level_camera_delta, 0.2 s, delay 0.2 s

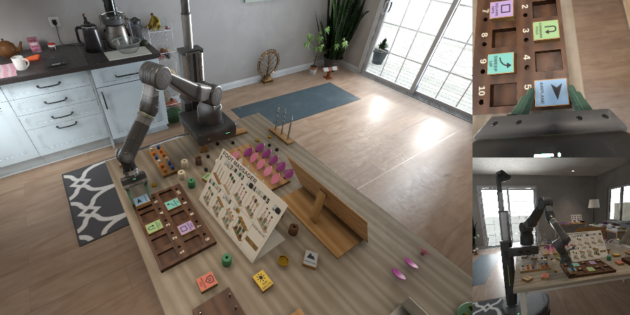R -420 980 833, 25 88 -39, -85 0 -53, 67. Base. Camera 1042, 2 65 76, 100 -3 0

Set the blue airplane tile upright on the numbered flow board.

R502500500500500500489 B500500500
